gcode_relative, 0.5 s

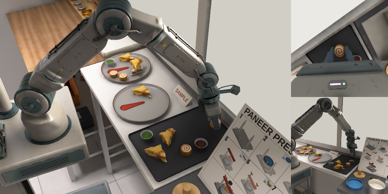R 633 -194 930, 23 -8 -97, -37 -93 -1, 33. Base. Camera 136 -875 1768, 24 72 -65, 93 -36 -5

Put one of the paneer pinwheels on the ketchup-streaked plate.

G91 G1 X-78.6 Y68.9 Z0.0 A-0.2 B0.6 C-29.6 S29.8
